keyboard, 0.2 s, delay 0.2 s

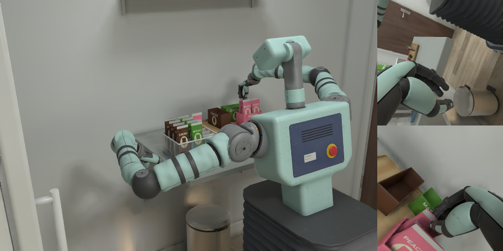R 268 544 1949, -4 100 6, -53 -7 84, 0, tips 13 34 104, 20 47 105, 5 46 105. L -156 680 1389, -2 93 36, -96 8 -27, 13, tips 12 -27 104, 21 -53 105, 5 -52 105. Base. Camera 701, -1 33 94, 100 2 0

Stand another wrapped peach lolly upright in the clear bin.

R> r21 s1 index 0 -1 -1
